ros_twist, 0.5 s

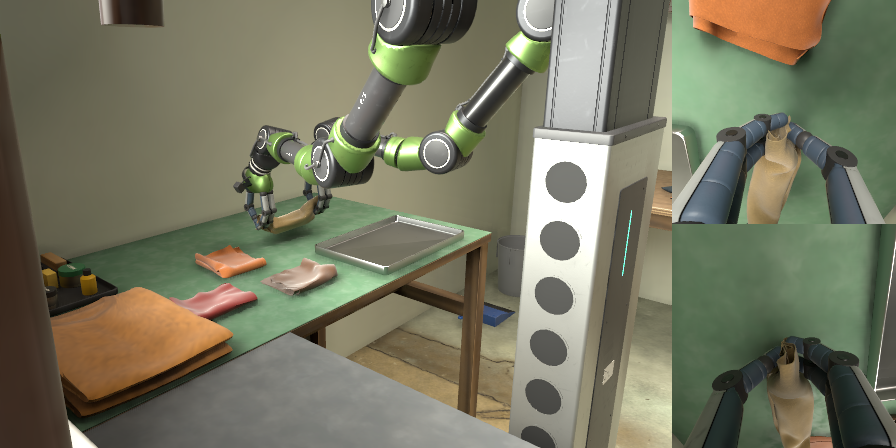R 718 -162 69, 0 0 -100, -100 7 0, 1, tips 0 -7 146, 12 11 147, -12 11 148. L 722 43 69, 0 -1 -100, 100 9 0, 0, tips 0 8 146, 12 -4 146, -12 -7 148. Base. Camera -462 975 534, 66 -68 -30, -72 -69 -1

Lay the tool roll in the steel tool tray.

right_twist: {linear: {x: -0.051, y: -0.040, z: 0.020}, angular: {x: 0.00, y: -0.01, z: -0.07}}
right_gripper: {position: 0.000}
right_thumb: {thumb_x: 0.000, thumb_y: 0.000, thumb_z: 0.000}
right_index: {index_x: 0.000, index_y: 0.000, index_z: 0.000}
right_middle: {middle_x: 0.000, middle_y: 0.000, middle_z: 0.000}
left_twist: {linear: {x: -0.055, y: -0.039, z: 0.021}, angular: {x: 0.00, y: -0.01, z: -0.03}}
left_gripper: {position: 0.000}
left_thumb: {thumb_x: 0.000, thumb_y: 0.000, thumb_z: 0.000}
left_index: {index_x: 0.000, index_y: 0.000, index_z: 0.000}
left_middle: {middle_x: 0.000, middle_y: 0.000, middle_z: 0.000}
cmd_vel: {linear: {x: 0.000, y: 0.000}, angular: {z: 0.000}}
